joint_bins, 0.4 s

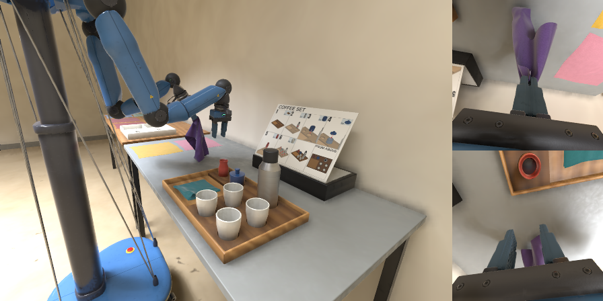R joints -2 15 100 11 -114 -84, 511 -160 997, 0 17 -99, -100 0 0, 40. L joints -26 1 123 -12 -96 21, 489 72 1053, 50 -1 -86, 0 100 0, 2. Torso joints 797. Base. Camera -16 -1034 1233, 52 80 -30, 84 -54 2

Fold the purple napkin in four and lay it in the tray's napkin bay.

128 128 128 128 128 128 109 117 101 129 125 148 143 13 128 128 128 128
